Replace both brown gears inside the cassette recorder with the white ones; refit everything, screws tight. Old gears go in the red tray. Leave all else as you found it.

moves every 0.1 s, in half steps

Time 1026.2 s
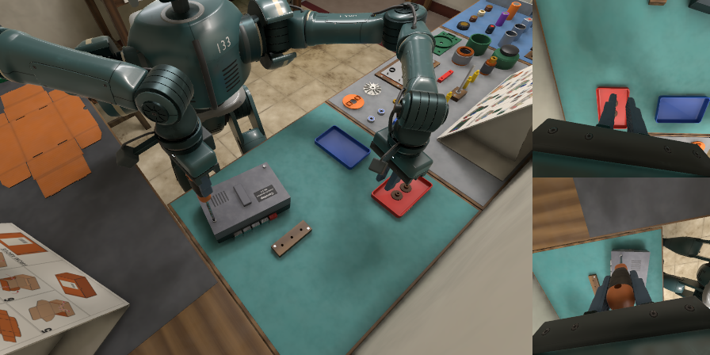C555 R462616324499600497433502574031e390550344 L559642340500600500453500588018e573593413

R500494500
R503476501500496500500
R507460506500496500500
R512460515500494500500
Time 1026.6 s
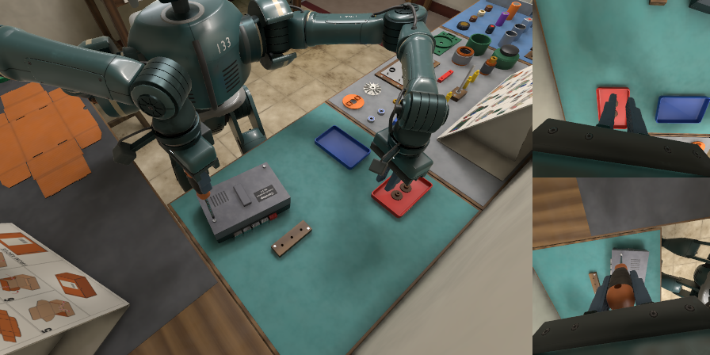C555 R463612325499600497431502572031e390549345 L559642340500600500453499588018e573593413

R528474534500486500500
R543490552500476500500
R556500568500468500500
R562502579500466500500
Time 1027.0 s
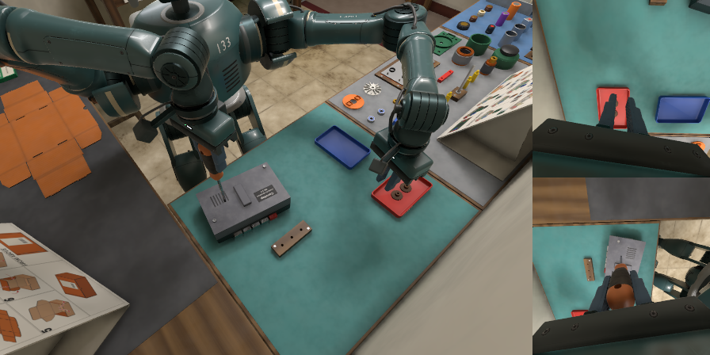C555 R471609335499600497420501561031e396547347 L559642340500600500453499588018e573593413

R565502580500466500500
R565502580502464499500
R564502578502464499500
R560502573502468499500
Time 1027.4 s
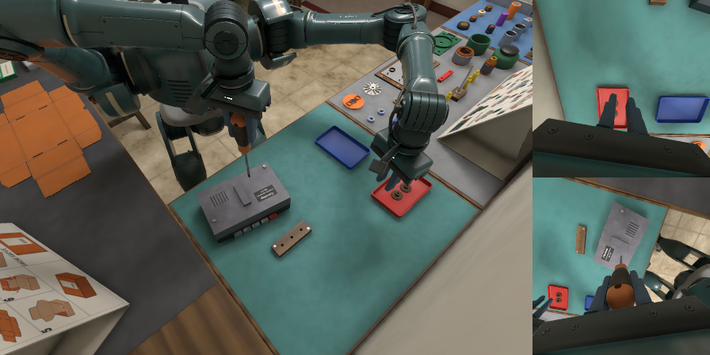C555 R484610352500600497408501538031e409546350 L559642340500600500453499588018e573593413

R547502557500476500500
R532502539500478500500
R516500520500466500500e515504501
R505500507502446499500e504510488
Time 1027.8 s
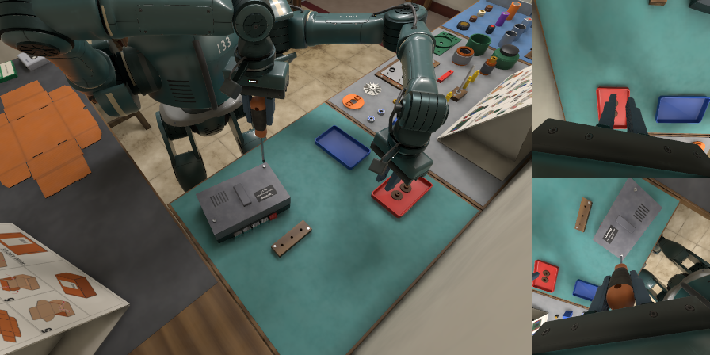C555 R491610361500600497402500519031e417547352 L559642340500600500453499588018e573593413

R500500500502420499500
R499500498500398500500
R499500498500390500500
R500500500500386500500
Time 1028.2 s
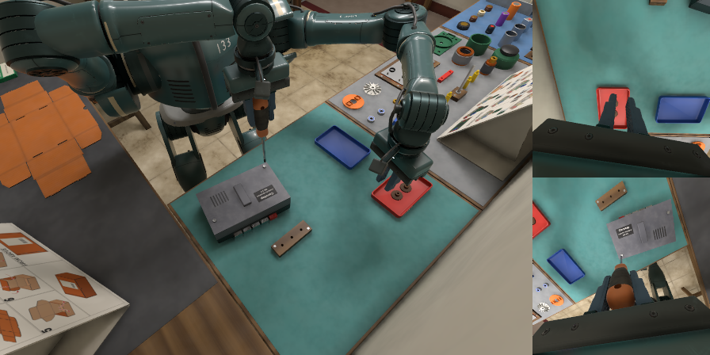C555 R491610361501600498411499454031e417553345 L559642340500600500453500588018e573593413

R500500500500386500500
R500500500500386500500
R500500500500386500500e506532476
R500500500502386499500
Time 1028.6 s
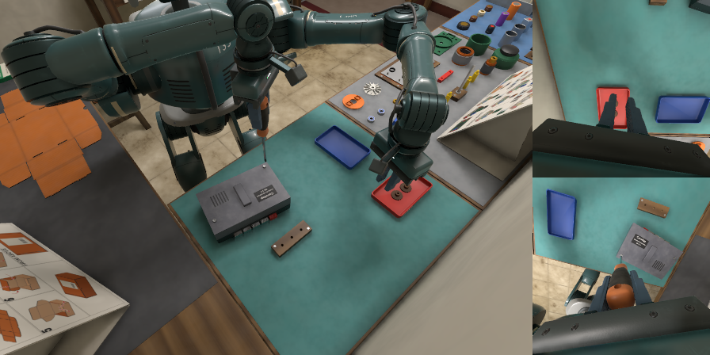C555 R492610361501600499473499404031e419560339 L559642340500600500453499588018e573593413

R501500502500386500500
R500500500500386500500
R500500500500386500500
R500500500500386500500e512528487
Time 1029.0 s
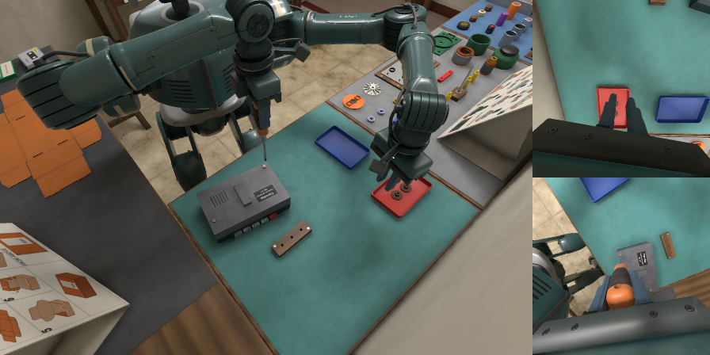C555 R492610362501600500552499414031e421568335 L559642340500600500453500588018e573593413

R500500500500386500500
R501500502500384500500
R501500502500384500500e507510497
R500500500500386500500e501496504
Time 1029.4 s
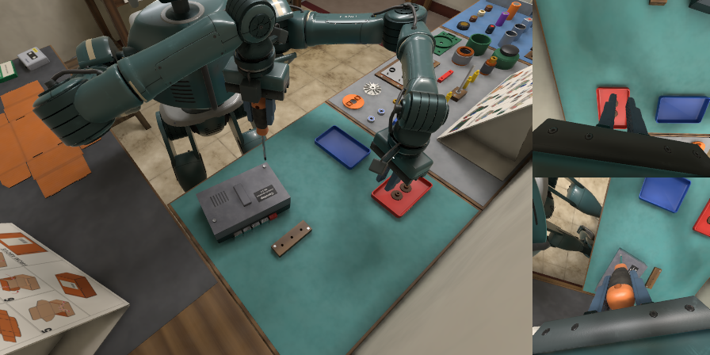C555 R492610362501600501598500480031e423572333 L559642340500600500453499588018e573593413

R498498501500388500500e500492504
R498498501500386500500e503500501
R500498500500384500500e503496503
R500500500500388500500e504500500
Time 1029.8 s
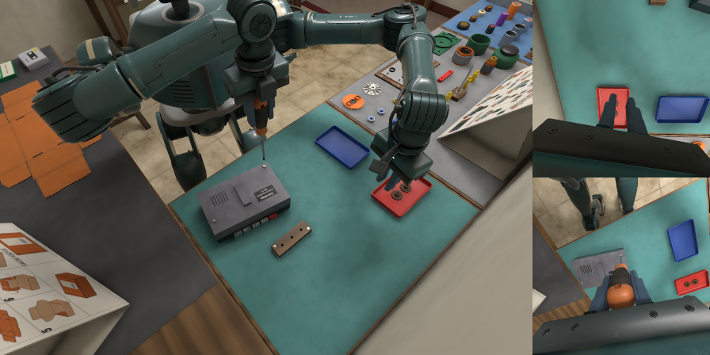C555 R491610362500600500582500557031e423572333 L559642340500600500453500588018e573593413

R500500500500406500500e500492504
R500500500500428500500
R500500500500460500500
hold
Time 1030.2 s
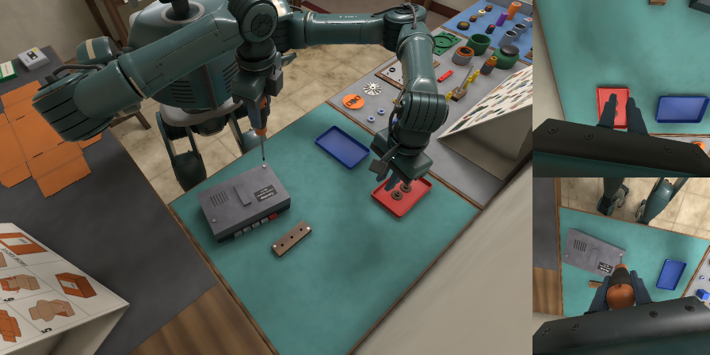C555 R491610362499600500542500591031e423572334 L559642340500600500453499588018e573593413

hold
hold
R500508500e498496501
R501518497
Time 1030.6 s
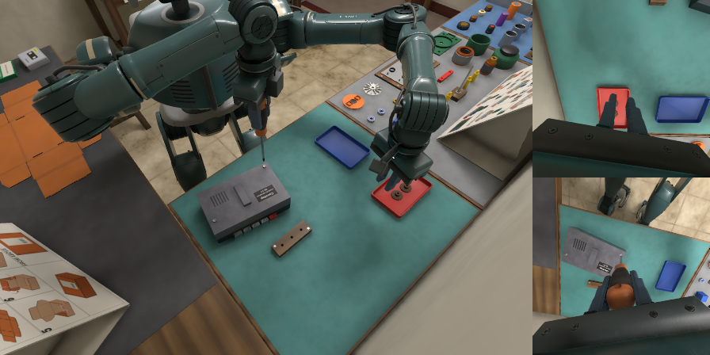C555 R491611362499600500542500591031e423572334 L559642340500600500453500588018e573593413

R501522497
R499522498
R500520500
R500518500500506500500
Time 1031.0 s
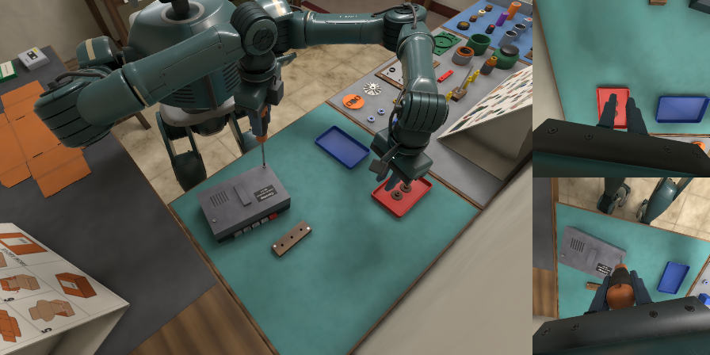C555 R492616362499600500542500591031e423573332 L559642340500600500453500588018e573593413

R500512500500536500500
R500508500500568500500
R497506499500594500500
R497506499500610500500e487470511
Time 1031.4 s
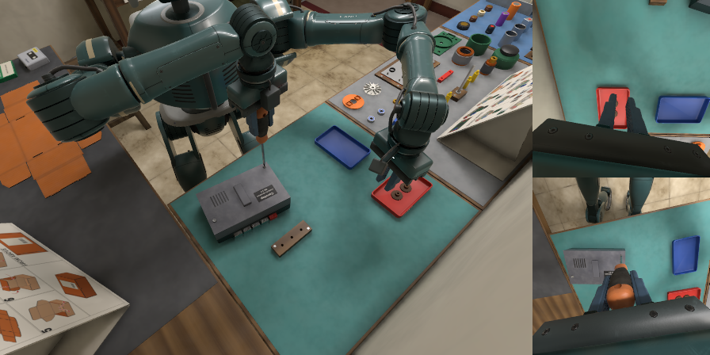C555 R491616361500600500581500558031e422571333 L559642340500600500453500588018e573593413

R497506499500618500500
R498508501501618502500
R498508501501618502500e488466520
R498508501501618502500e487462522
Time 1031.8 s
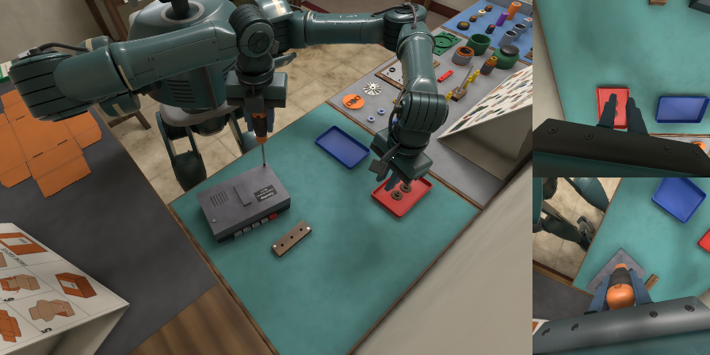C555 R491616361500600500598500479031e419564336 L559642340500600500453499588018e573593413

R496508501500618500500e488464524
R497508503500620500500e488464526
R499508503502618499500e492464529
R499508503503618501500
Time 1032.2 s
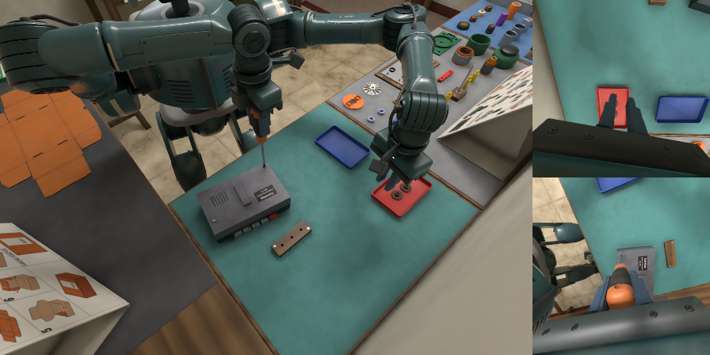C555 R490616361502600500549499413031e416556342 L559642340500600500453500588018e573593413

R500508504501618502500
R500508504500618500500
R500508504500618500500e499462543
R501508504502618499500e502462549
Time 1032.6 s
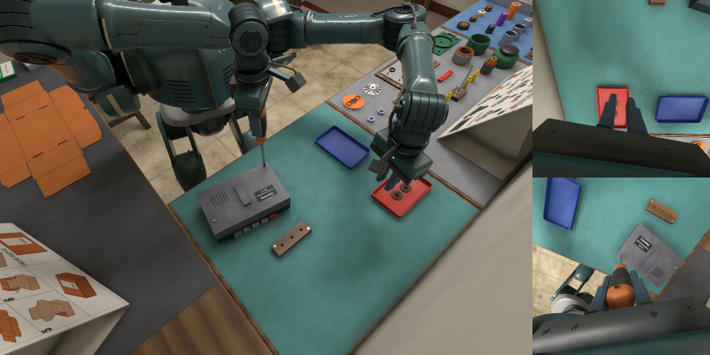C555 R490616361502600499468499405031e415549349 L559642340500600500453500588018e573593413

R503508503502618499500e505464552
R503508503500618500500e509468552
R503508503500620500500e511470556
R503508503500620500500e512474553
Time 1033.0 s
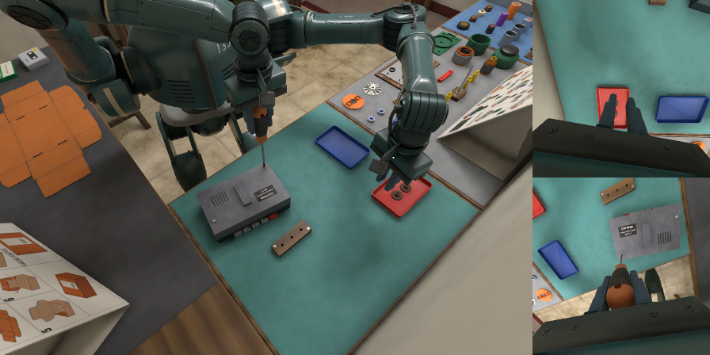C555 R491616362501600497408500460031e417542360 L559642340500600500453500588018e573593413

R503508501500618500500e510484537
R504508500500618500500e509494518
R504506499500618500500e506500504
R503506497500616500500e504502499
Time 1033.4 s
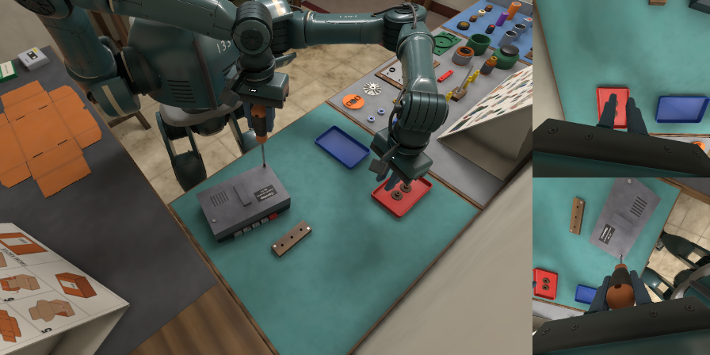C555 R491616362500600497409501542031e418540366 L559642340500600500453500588018e573593413

R501506497499606498500
R501506497499590498500
R502506499498556501500
R502506499498522501500
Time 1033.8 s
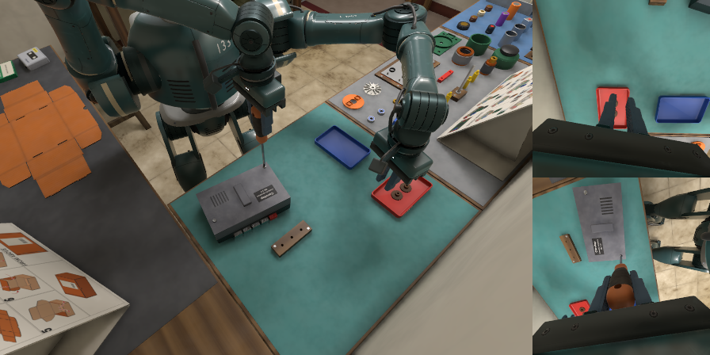C555 R491616361500600497442502581031e419538370 L559642340500600500453500588018e573593413

hold
hold
R500496500500500500500
R500490500500494500500e493502488
R498488501500466500500e489514459
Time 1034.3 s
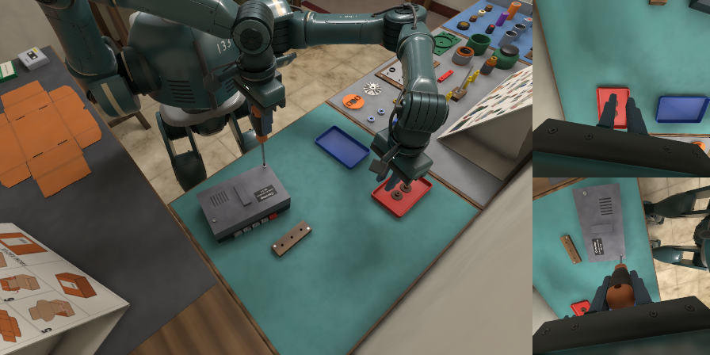C555 R491615361500600497441502581031e419538369 L559642340500600500453499588018e573593413

R498494501500432500500e487522445
R500498500500406500500
R498500501500390500500
R496500501500386500500
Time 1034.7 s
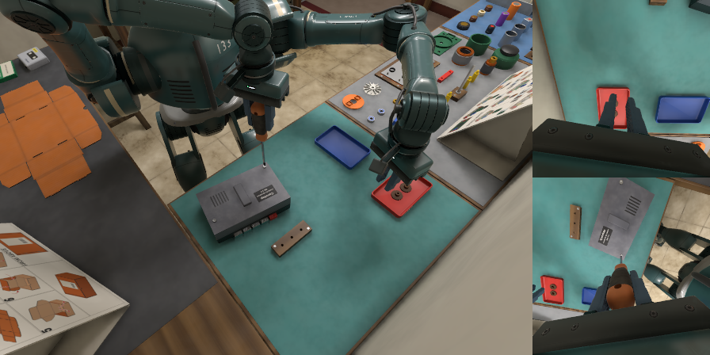C555 R491614362500600497405501532031e417543358 L559642340500600500453500588018e573593413

R497500499500384500500
R499500498500384500500
R497500499500384500500e499532460
R497500499500384500500
